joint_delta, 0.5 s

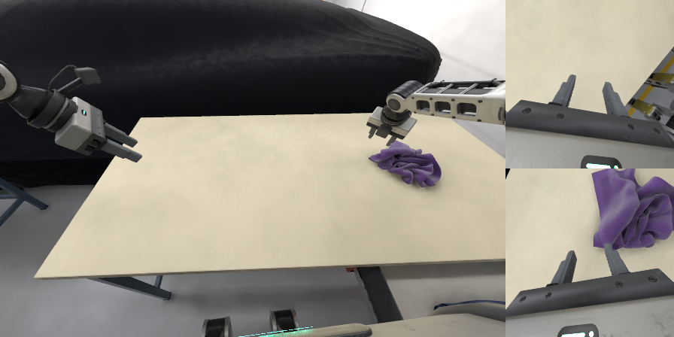R joints 95 52 -123 63 79 -55 70, 570 -513 301, 27 -36 -89, -77 -63 1, 51. L joints 84 70 -80 109 103 -68 -27, 452 241 427, 22 -45 -87, -90 -44 0, 50. Torso joints 448. Base. Head -6 49. Camera 118 -8 708, 66 -7 -75, -10 -99 0

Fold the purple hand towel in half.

R440426487419439469717493 E500500
